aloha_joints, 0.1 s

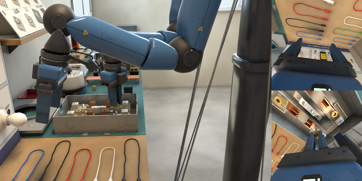R joints -37 3 96 0 -99 -105, 381 10 97, 0 0 -100, -61 -79 0, 16. L joints 11 10 106 0 -101 -11, 526 306 203, 24 5 -97, -1 100 5, 94. Torso joints 845. Base. Camera 303 926 475, 0 -94 -35, -100 1 -3
[0.198, 0.166, 1.845, -0.001, -1.762, -0.198, 1.00, -0.646, 0.054, 1.669, -0.004, -1.723, -1.837, 0.17, 0.845, 0.000, 0.000, 0.000]

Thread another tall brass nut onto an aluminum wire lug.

[0.199, 0.166, 1.845, 0.000, -1.762, -0.198, 1.00, -0.644, 0.052, 1.662, -0.001, -1.710, -1.848, 0.00, 0.845, 0.000, 0.000, 0.000]
